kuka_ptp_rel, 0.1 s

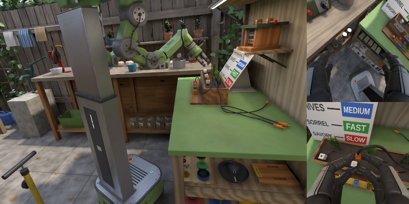R joints 13 -27 75 70 11 -102 153, 541 -391 211, 43 -46 -78, -74 -67 -2, 9, tips 18 -11 146, 18 14 146, -18 5 145, -18 -5 145. L joints 21 0 44 85 95 -145 128, 551 223 227, 37 -46 -80, -39 -86 32, 126, tips 18 74 147, 18 -74 147, -18 -74 147, -18 74 147. Torso joints 807. Base. Camera -602 -886 451, 69 61 -38, 63 -77 -9

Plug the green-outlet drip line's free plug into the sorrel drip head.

R: PTP_REL {A1 -0.84, A2 0.87, A3 -1.51, A4 -1.20, A5 -1.71, A6 1.76, A7 0.84}
R: GRIP(0.0)
